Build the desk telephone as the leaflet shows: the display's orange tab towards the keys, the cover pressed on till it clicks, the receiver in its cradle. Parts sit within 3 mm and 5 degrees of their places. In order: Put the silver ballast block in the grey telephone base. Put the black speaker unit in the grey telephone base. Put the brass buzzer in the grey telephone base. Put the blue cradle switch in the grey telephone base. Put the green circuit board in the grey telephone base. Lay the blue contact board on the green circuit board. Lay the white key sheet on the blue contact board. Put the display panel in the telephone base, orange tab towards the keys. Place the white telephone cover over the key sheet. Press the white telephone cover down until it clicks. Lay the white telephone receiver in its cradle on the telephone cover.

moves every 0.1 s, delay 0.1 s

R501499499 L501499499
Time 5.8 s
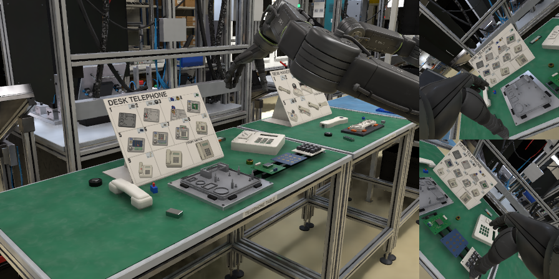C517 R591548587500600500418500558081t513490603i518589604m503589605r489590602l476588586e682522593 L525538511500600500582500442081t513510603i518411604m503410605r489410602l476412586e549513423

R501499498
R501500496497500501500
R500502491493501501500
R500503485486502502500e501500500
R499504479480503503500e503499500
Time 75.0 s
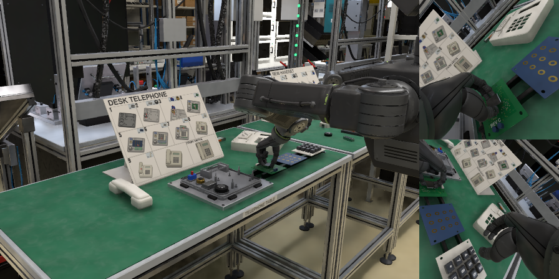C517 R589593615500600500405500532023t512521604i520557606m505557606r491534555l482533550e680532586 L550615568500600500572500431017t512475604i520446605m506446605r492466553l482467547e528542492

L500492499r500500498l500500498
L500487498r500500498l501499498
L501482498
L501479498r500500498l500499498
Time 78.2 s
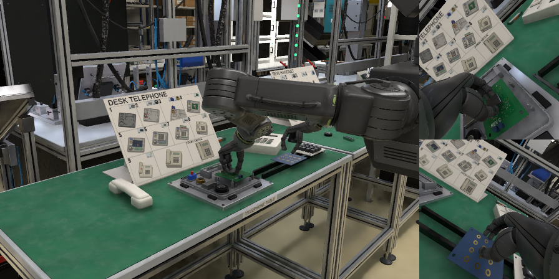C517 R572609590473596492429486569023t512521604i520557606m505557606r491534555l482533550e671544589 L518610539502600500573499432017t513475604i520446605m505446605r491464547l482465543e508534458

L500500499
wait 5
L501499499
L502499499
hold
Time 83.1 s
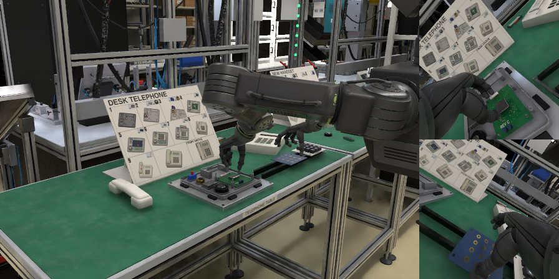C517 R572609590473596492429486569081t512481599i518600597m505594601r488566597l480548584e671544589 L518605540502600500573499431031t513483604i520439605m505438605r492466556l482467550e508531457

Rm499507495r501517492l499525485
Rt501498497i500501499l501508492
R500500499t500506504i500495505m500494505r500494505l502495505
R500502499t500511508i500489509m500488509r500488509l502492508
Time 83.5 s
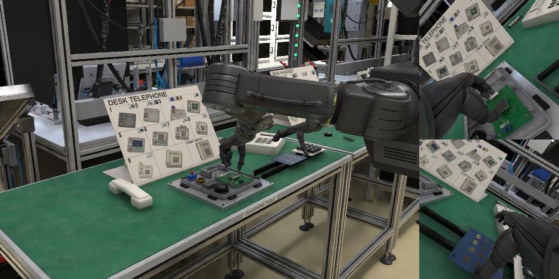C517 R572609590473596492429486569081t513469589i518610590m503610591r489610588l475603573e671544589 L518605540502600500573499431032t513483604i520439605m505438605r492466556l482467550e508531457

R500506499t500511508i500488509m500488509r500487509l501491508
R501510498t500508506i500493505m500494504r500495504l501496503
R501515498t500505503i500494504m500496503r500496502l500498501
R501520499t500503502r500498501
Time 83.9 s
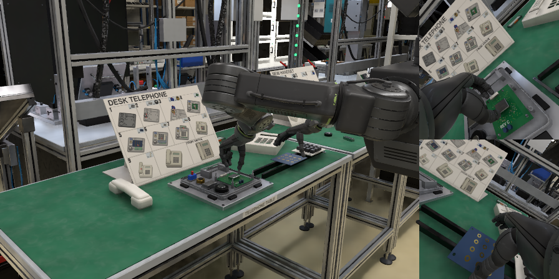C517 R572611590473596492429486569081t513481598i517599599m503598600r489598598l476594581e671545589 L518605540502600500573499431032t513483604i520439605m505438605r492466556l482467550e508531457

R500522499t500499500i500497501m500498501
R500521499t500501500i500494502m500496501
R501516498t500498499i501500500m500499500
R501510499t500501500i500500501m500499500
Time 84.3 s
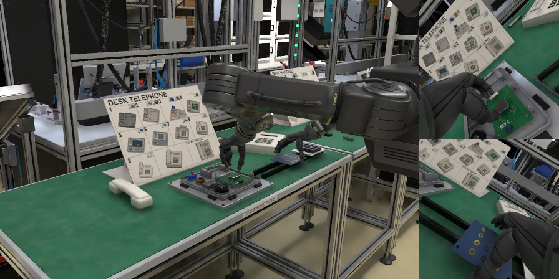C517 R572617590473596492429486569081t513482599i517594601m503596602r489596598l476593581e669548589 L518605540502600500573499431032t513483604i520439605m505438605r492466556l482467550e508531457

R501505499t500508502i500497501m500498500
R500502499t500502501i500501500m500501500l500500501
hold
hold
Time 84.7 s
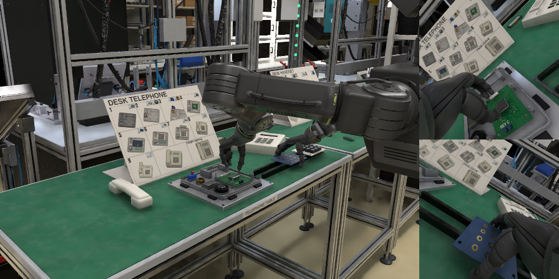C517 R572620590473596492429486569081t513486601i518593602m503594602r489596598l476594582e669550589 L518605539502600500573499431032t513483604i520439605m505438605r492466556l482467550e508531457

hold
hold
Rt500505503i500492504m500495503r500496503l500492505
hold
Rt500505502i500492503m500494502r500495503
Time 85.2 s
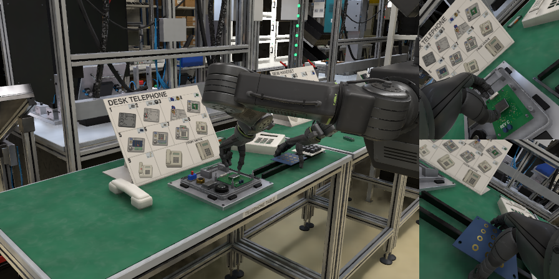C517 R572620590473596492429486569081t513486602i518591604m503592604r489594601l476587586e669550589 L518605539502600500573499431032t513483604i520439605m505438605r492466556l482467550e508531457

Rt500502501i500498501m500494501r500494502l500499501
Rm500495500r500494501
Rm500494500r500495500
Rm500499500r500498500l500498501
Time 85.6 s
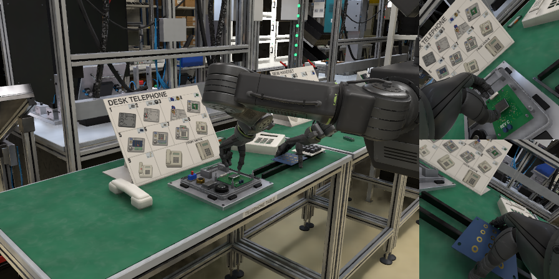C517 R572620590473596492429486569081t513485602i518590604m503587605r489588602l476586587e669550589 L518605539502600500573499431032t513483604i520439605m505438605r492466556l482467550e508531457

Rt500508503i500497501l501496502
Rt500509503i500496501l500501500
Rm500499500l500503498
Rm500498500l500501500
R500499499t499507502l500499501
R500497499
R500493499m500498501l499500500
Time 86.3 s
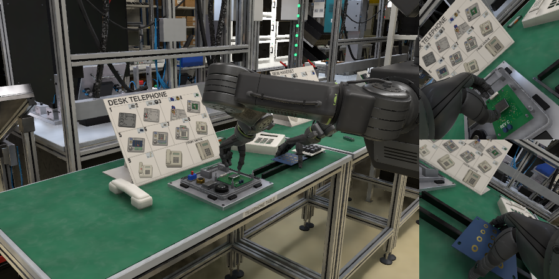C517 R572620590473596492429486569081t513487603i518589604m503587605r489588602l477586587e669550589 L518605539502600500573499431032t513483604i520439605m505438605r492466556l482467550e509531457

R501489499l499499500e500492501
R501485499
R501483499t499504501r500498501l500499501
R500483499
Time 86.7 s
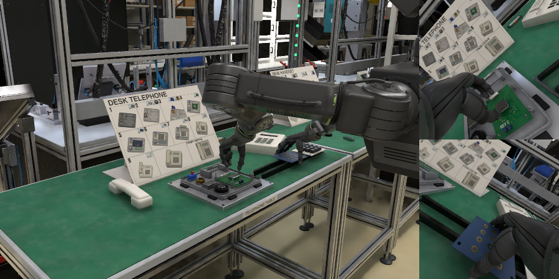C517 R572616590473596492429486569081t513489603i518589604m503587606r489588602l476583589e669547589 L518605540502600500573499431032t513483604i520439605m505438605r492466556l482467550e508531457

R500484499
R500487499
Rr501500500l500501499
R500495499
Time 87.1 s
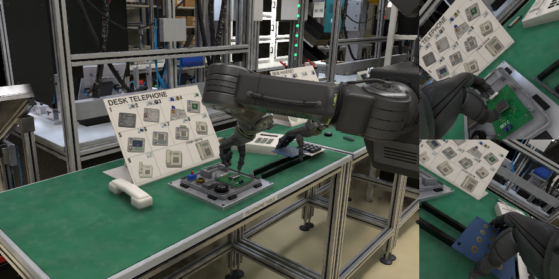C517 R572612590473596492429486569081t512488603i518589604m503587606r489588603l476584588e670545589 L518605540502600500573499431032t513483604i520439605m505438605r492466556l482467550e508531457

Rl500505497
Rr500499500l500506497
hold
hold
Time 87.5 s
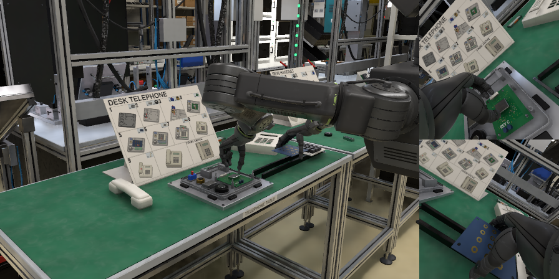C517 R572611590473596492429486569081t512488603i518589604m503587606r490588602l476590585e670545589 L518605540502600500573499431032t513483604i520439605m505438605r492466556l482467550e508531457

R499499497l500499501 L497498495
R498498496 L492496490500499500500
R493497492 L481491479500497500500
R489496487 L470486468500496500500e494492463
R482495481 L458481456500494500500e495488451
